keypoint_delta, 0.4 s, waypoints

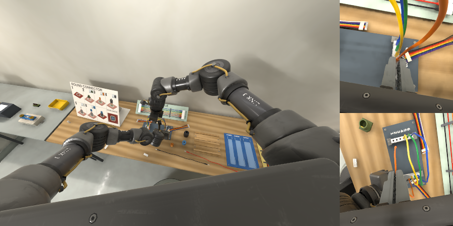R -104 627 402, -21 98 4, 19 0 98, 2. L -42 779 403, 18 76 63, 96 0 -27, 5. Base. Camera 830, 0 80 59, 100 0 0

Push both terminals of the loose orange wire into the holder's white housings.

R500500501501500503499500495 L501488502513501494484501502 B500500500
